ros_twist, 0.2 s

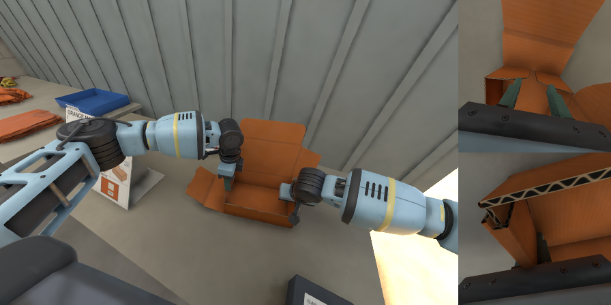R 575 -105 21, 38 1 -92, -5 100 -1, 9. L 547 125 89, 2 0 -100, 100 4 2, 48. Base. Camera 196 24 533, 74 22 -64, 28 -96 0

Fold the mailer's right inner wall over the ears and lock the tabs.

right_twist: {linear: {x: 0.002, y: 0.002, z: 0.033}, angular: {x: 0.00, y: 0.00, z: 0.00}}
right_gripper: {position: 0.008}
left_twist: {linear: {x: 0.000, y: 0.000, z: 0.000}, angular: {x: 0.00, y: 0.00, z: 0.00}}
left_gripper: {position: 0.050}
cmd_vel: {linear: {x: 0.000, y: 0.000}, angular: {z: 0.00}}
